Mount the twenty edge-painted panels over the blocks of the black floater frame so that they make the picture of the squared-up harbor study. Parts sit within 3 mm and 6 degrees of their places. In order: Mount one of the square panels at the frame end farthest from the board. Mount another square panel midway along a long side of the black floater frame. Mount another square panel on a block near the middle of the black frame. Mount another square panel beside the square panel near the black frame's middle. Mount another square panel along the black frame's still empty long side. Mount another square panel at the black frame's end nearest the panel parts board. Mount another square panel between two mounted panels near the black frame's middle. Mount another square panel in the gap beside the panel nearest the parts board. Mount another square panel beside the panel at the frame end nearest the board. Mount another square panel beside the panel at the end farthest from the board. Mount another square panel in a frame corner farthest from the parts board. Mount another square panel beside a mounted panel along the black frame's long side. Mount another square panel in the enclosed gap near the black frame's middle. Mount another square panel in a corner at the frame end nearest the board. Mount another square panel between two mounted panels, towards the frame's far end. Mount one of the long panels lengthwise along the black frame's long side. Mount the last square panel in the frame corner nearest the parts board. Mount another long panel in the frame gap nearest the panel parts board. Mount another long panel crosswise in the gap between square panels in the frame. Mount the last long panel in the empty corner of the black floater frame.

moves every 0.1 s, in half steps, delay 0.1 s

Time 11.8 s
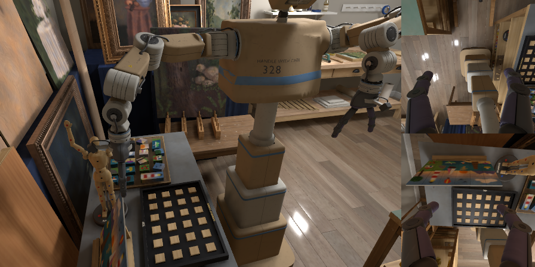C531 R449634409491600497473500596100t500441646i500557646e457546460 L634607440500600500404500472126t500575646i500426647e671523478

R582518584499498507500t500506500i500488500
R579524596499498507500t500506500i500488500
R569528603500500504500t500507500i500488500
R557532615502500504500t500508500i500489500
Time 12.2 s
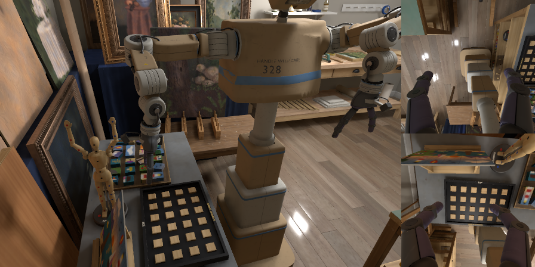C531 R462638426486599495473501596080t500448646i500544647e449551473 L634607440500600500404500472126t500575646i500426647e670523478

R545536618502500504500t500508500i500495500
R531538622502500504500t500508500i500496500
R516536622t500508500e482510557
R502536624t500499500e483496569
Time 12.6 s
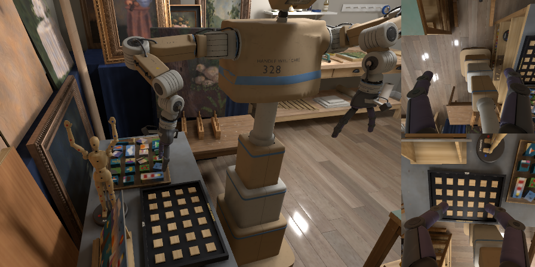C531 R468646450482598495473501596063t500458646i500538647e445554485 L634607440500600500404500472126t500575646i500426647e670523478

R487534620t500505500i500486498
R472532618i500499500
R462530614t500510499i500489498
R450528608501500497500t500502500i500506501e507488642
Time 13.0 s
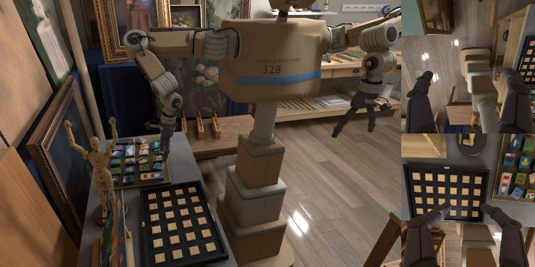C531 R463654474483598495473500596051t500464646i500531646e443551506 L634607440500600500404500472126t500575646i500426647e670523478

R441526608500502496500e524490654
R436522601500500496500e537490635
R430518598502500495500e538480599
R422514595501500493500e527466556
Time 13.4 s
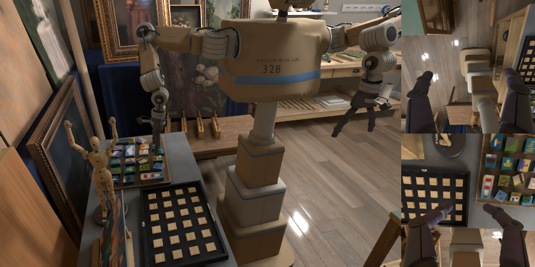C531 R449660496486599497474500597056t500464646i500536647e449548534 L634607440500600500404500472126t500575646i500426647e670523478

R413508590501500493500e519466533
R410500583501500493500e511478519
R405496581503500492500e503492507
R404490574502500490500e498498495
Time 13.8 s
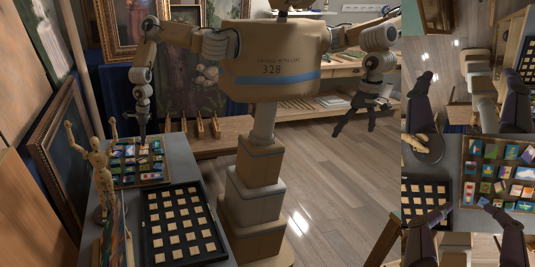C531 R430661514492600498474500597056t500464646i500536647e452543539 L634607440500600500404500472126t500575646i500426647e670522478

R403482566502500490500e489510481
R414476552503500492500e487510477
R434476539504502494500e486510474
R460482523502502495500e488510479
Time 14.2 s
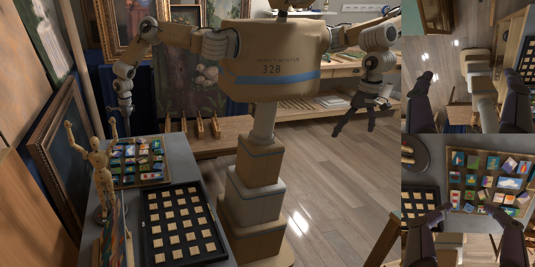C531 R412657524499600499474500597056t500464646i500536647e450545535 L634607440500600500404500472126t500575646i500426647e670523478

R483488512
hold
hold
hold
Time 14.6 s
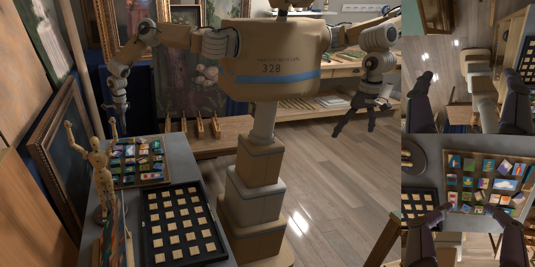C531 R410656526501600500475500597056t500464646i500536647e449545534 L634607440500600500404500472126t500575646i500426647e670523478

R501498502
Re498502496 Le496502500
R501502502e497502493 L502504504e496510500
R503512501e496506486 L502514504e497520499
R503524501e494516483 L502524504e498532496
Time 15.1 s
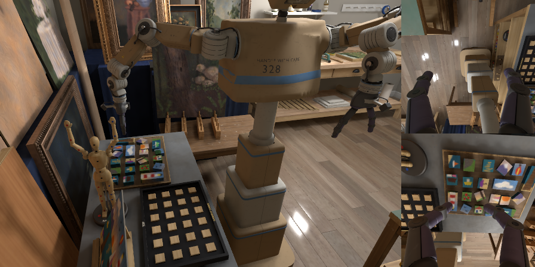C531 R409657526500600500475500597056t500464646i500536647e449546532 L634608440500600500404500472126t500575646i500426647e670525478

R502534504e494526483 L501534502e498540496
R501544502e494538483 L502544504e498548496
R501548502e494544483 L502548504e498552496
R502548504e496544486 L502550504e498554496
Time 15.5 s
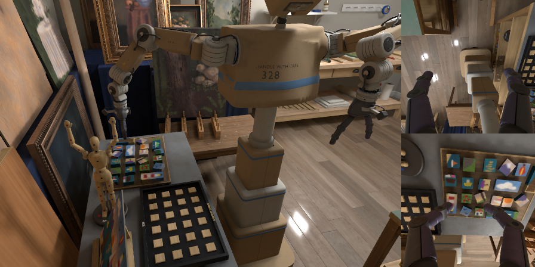C531 R409666525500600500475500597056t500464646i500536647e447553529 L634617440500600500404500472126t500575646i500426647e671535477

R502542504e498540490 L503542503e498548496
R503536503e499536492 L503536503e497542499
R502540504e498540490 L502540504e497544497
R501538502e498540490 L501540502e497544497
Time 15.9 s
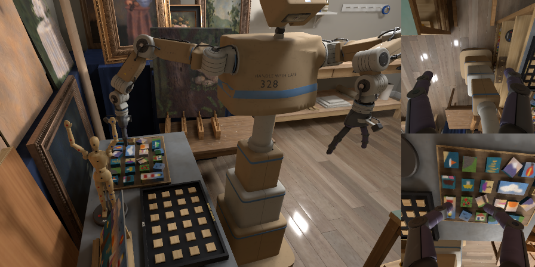C531 R410675526500600500475500597056t500464646i500536647e447561527 L634626440500600500404500472126t500575646i500426647e671545477

R501538502e498542496 L501540502e497544497
R503538501e499542498 L502538504e497542499
R501538502e499542498 L502538504e497542499
R501540502e499544498 L502540504e497546497
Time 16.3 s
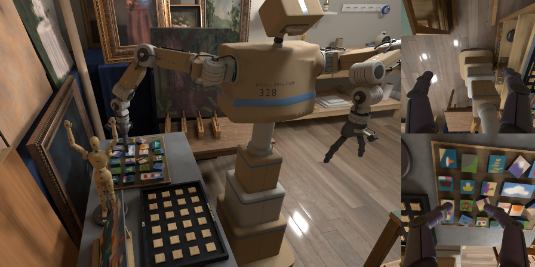C531 R410685525500600500475500597056t500464646i500536647e447570527 L634637440500600500404500472126t500575646i500426647e671554477

R502538504e499544498 L502540504e497546497
R502540504e500544500 L502540504e498546496
R503542501e500546500 L502542504e498548496
R503538501e499542498 L501538502e497544497
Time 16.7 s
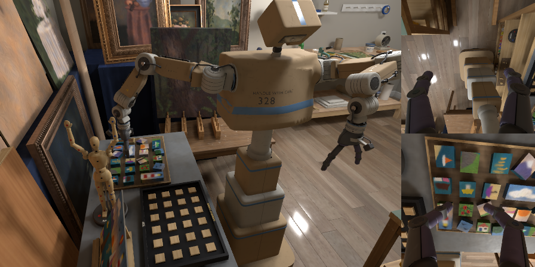C531 R409694526500600500475500597056t500464646i500536647e447580527 L634645440500600500404500472126t500575646i500426647e672564476

R501536502e499540498 L501536502e497542497
R501536502e499542498 L502538504e498542496
R501534502e499540498 L502536504e499542498
R502528504e500532496 L502528504e497538499
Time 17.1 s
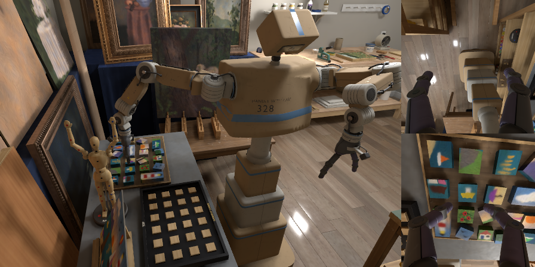C531 R409702525500600500475500597056t500464646i500536647e447588527 L634654440500600500404500472126t500575646i500426647e672573476

R503518503e500522496 L503518501e497530499
R503508501 Le497518499
hold
hold
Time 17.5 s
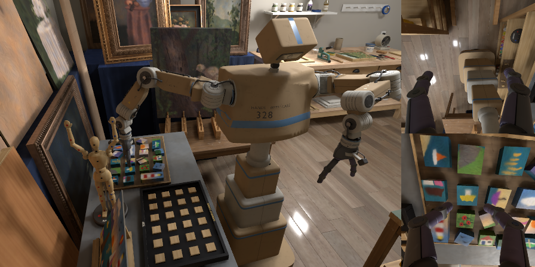C531 R410706526500600500475500597056t500464646i500536647e447591526 L634657440500600500404500472126t500575646i500426647e672577476

L500500504
hold
R501500502i500499500
R499512498t500504499i500494499e501520508
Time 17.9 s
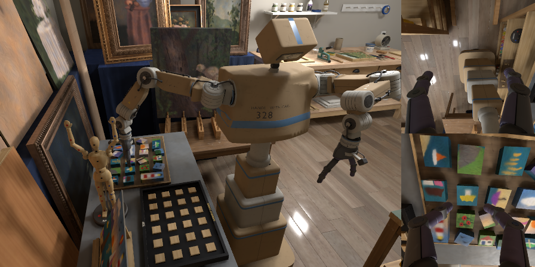C531 R410706526500600500475500597056t500464646i500536647e447591526 L634657440500600500404500472126t500575646i500426647e672577476

R496528495501498502500t500501500i500498500e502540514
R497540497e502556519
R498544501e504566518
R501540502e505562511
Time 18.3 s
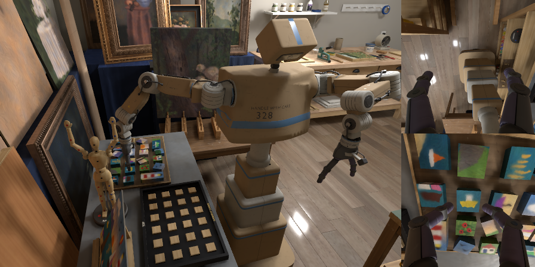C531 R409714525500600500474500597053t500465646i500534647e448602530 L634657440500600500404500472126t500575646i500426647e672578476

R503534501e507552506
R503522501e505538502
R503514501
hold
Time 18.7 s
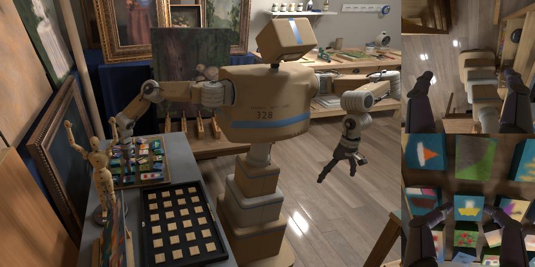C531 R409720524500600500474500597053t500465646i500534647e449610531 L634657440500600500404500472126t500575646i500426647e672577476

hold
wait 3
R502496504
R502494504
hold
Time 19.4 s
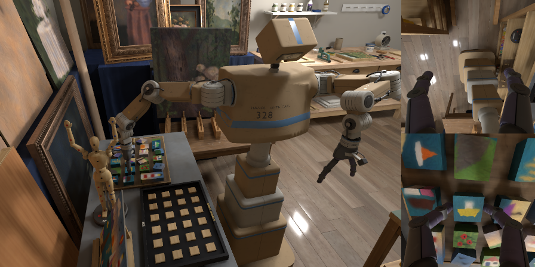C531 R409720525500600500474500597053t500465646i500534647e449610531 L634657440500600500404500472126t500575646i500426647e672577476

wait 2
Rt500505500i500495500
hold
Rt500505500i500495500
Rt500502499i500497499
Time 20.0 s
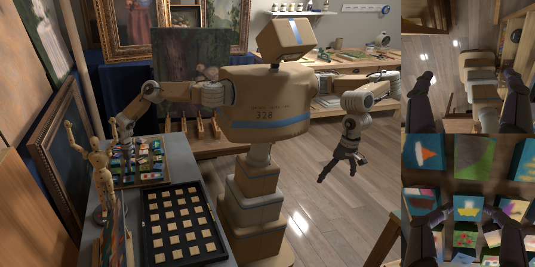C531 R409720525500600500474500597048t500468646i500532647e449610531 L634657440500600500404500472126t500575646i500426647e672577476

Rt500505499i500491498
Rt500508498i500486497
R503492501t500509498i500486497
R503484501t500510498i500486497
R502472504
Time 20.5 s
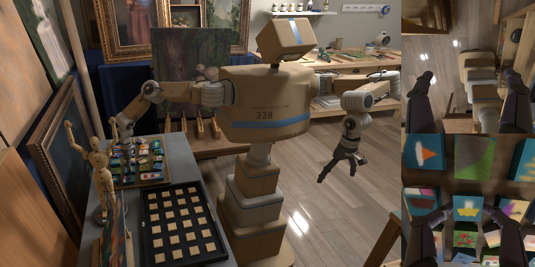C531 R409719525500600500474499597046t500468646i500530647e449608532 L634657440500600500404500472126t500575646i500426647e672577476

R502462504
R513458494
R531456477
R553464458
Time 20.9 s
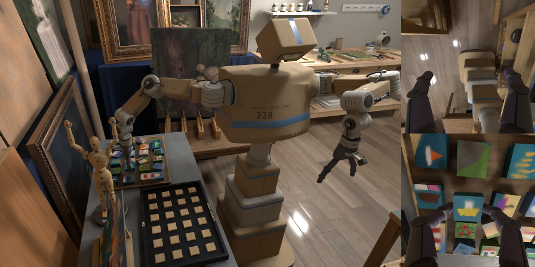C531 R411712523499600500474499597046t500468646i500530647e450600535 L634657440500600500404500472126t500575646i500426647e672577476

R577476438
R593486425497500499500e508488514
R597494419e501502502
R597498410e491510484
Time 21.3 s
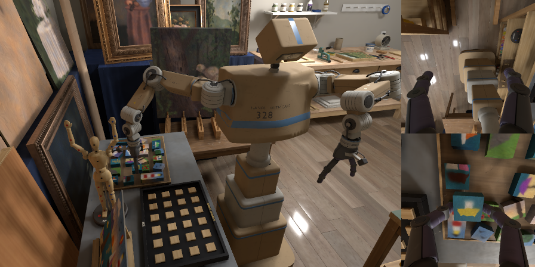C531 R427708510499600500474500597046t500468646i500531647e452596538 L634657440500600500404500472126t500575646i500426647e672578476

R595498409e481516463
R591498410e476522447
R589496407e471526432
R587496406e471526412
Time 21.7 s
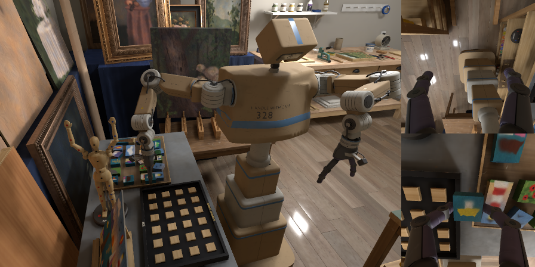C531 R447708490499600500474500597046t500468646i500531647e447600527 L634657440500600500404500472126t500575646i500426647e672578476

R585498402e473526392
R582498401e481524375
R579496398e491512359
R578496396e508502343
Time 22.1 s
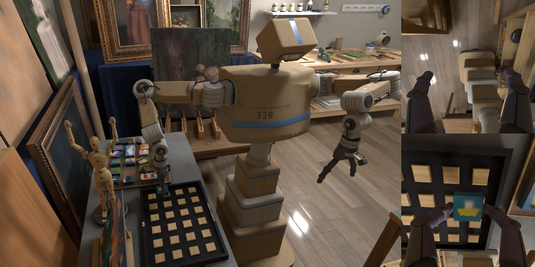C531 R467708466499600500474500596046t500468646i500530647e443604501 L634657440500600500404500472126t500575646i500426647e672577476

R574496396
R573498394499500498500
R570496389
R567500391
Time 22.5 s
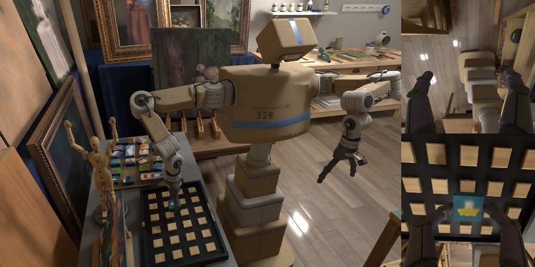C531 R480708446499600500474500596046t500468646i500530647e450605471 L634657440500600500404500472126t500575646i500426647e672577476

R564506390
R560510389e579506398
R555510389e586506408
R550508396
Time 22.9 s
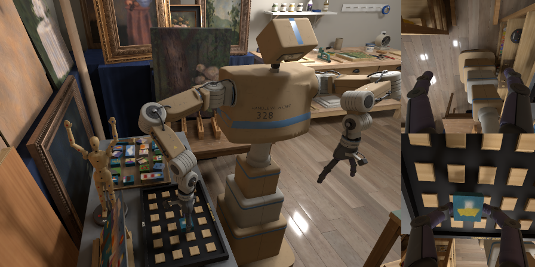C531 R493710422500600501474499597046t500468646i500530647e467606450 L634657440500600500404500472126t500575646i500426647e672577476

R538506419
R524504447
R512500477
hold
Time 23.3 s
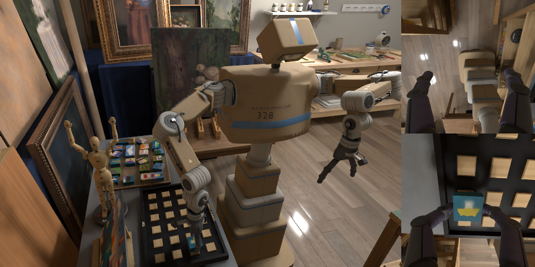C531 R501712406500600500474500596046t500468646i500530647e477608442 L634657440500600500404500472126t500575646i500426647e672577476

hold
hold
R495498504
R491502504
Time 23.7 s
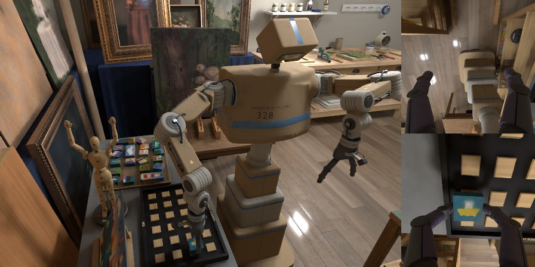C531 R500712406500600500474500596046t500468646i500530647e477608442 L634657440500600500404500472126t500575646i500426647e672577476

R494508505
R498512505
R502516504
R501518502
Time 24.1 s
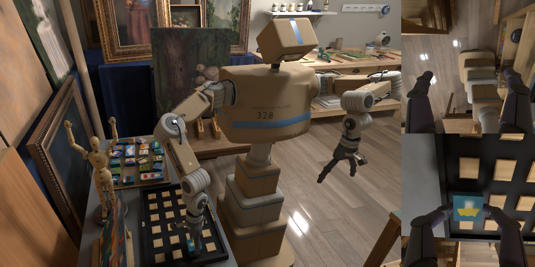C531 R499715406500600500474500597046t500468646i500530647e477610442 L634657440500600500404500472126t500575646i500426647e672577476

R501516502
R501510502
hold
R502498504
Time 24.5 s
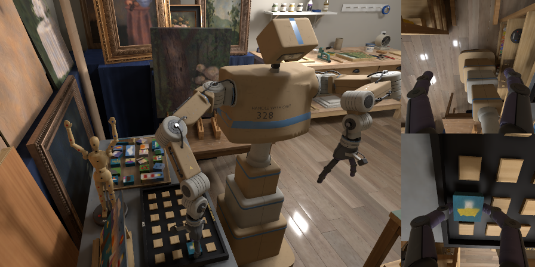C531 R499718406500600500474500596046t500468646i500530647e478612442 L634657440500600500404500472126t500575646i500426647e672577476

hold
hold
hold
Re498518505
Re492532512
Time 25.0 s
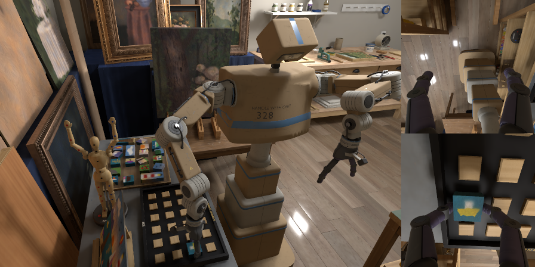C531 R499718406500600500474500596046t500468646i500530647e477613442 L634657440500600500404500472126t500575646i500426647e672577476

Re494534511 L502498504
Re498532510
Re500532509
Re500532511
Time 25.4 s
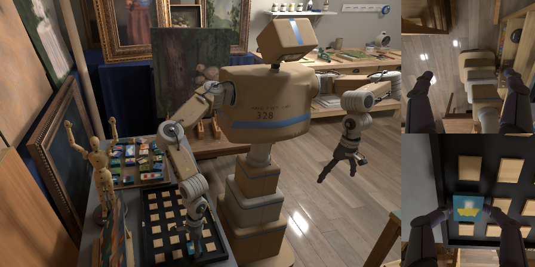C531 R499718406500600500474500596046t500468646i500530647e475619445 L634657440500600500404500472126t500575646i500426647e672577476

Re504532509
Re506532508
Re507534510
Rt500507499i500490498e508530507
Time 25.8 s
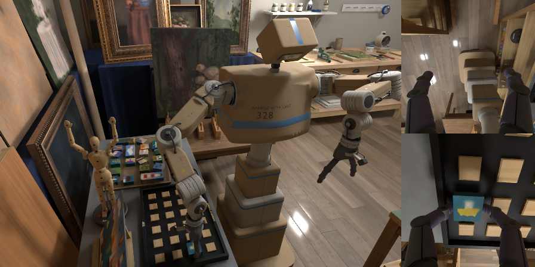C531 R499718406500600500474500596046t500468646i500530647e475626448 L634657440500600500404500472126t500575646i500426647e672577476

R500496504t500502500i500497500
Rt500499500i500501500
Rt500497500i500503500
Ri500503500
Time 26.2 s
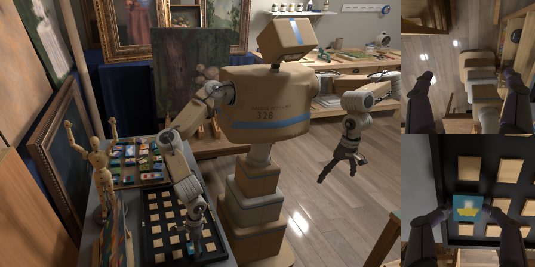C531 R499718406500600500474500596049t500466646i500531647e475628449 L634657440500600500404500472126t500575646i500426647e672577476

hold
R501494502
R501488502
R502480504e498484495
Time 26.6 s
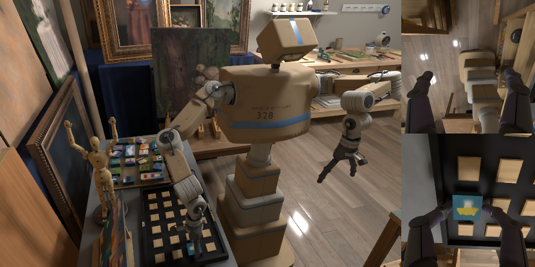C531 R499718406500600500474500596053t500464646i500533647e475628449 L634657440500600500404500472126t500575646i500426647e672577476

R502472504t500501500i500501500e498476490
R499466507500498500500e491474495
R490462531500492500500
R476462559500486500500
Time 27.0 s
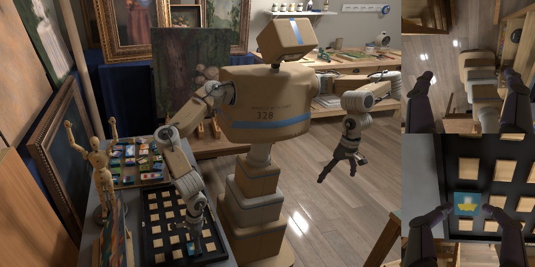C531 R499713407500600500473500596052t500465646i500534647e471622450 L634657440500600500404500472126t500575646i500426647e672577476

R461472588501480497500
R451486606503474497500
R447494616503470497500
R448496618503470497500
